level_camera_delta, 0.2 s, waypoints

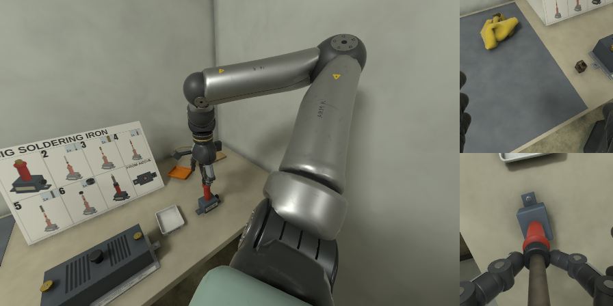R -80 370 444, -1 100 1, -47 -2 88, 22, tips 0 -20 144, 23 78 145, 0 19 146, -23 78 145. L -574 243 -121, -14 67 73, 99 4 16, 126, tips 0 76 145, 23 -74 147, 0 -74 147, -23 -74 147. Base. Head -67 31. Camera 511, 0 52 86, 100 0 0

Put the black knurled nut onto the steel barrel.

R501500500500493499501t500499500i500500500m500501500r500500500 L500500500500500500500 B500500500
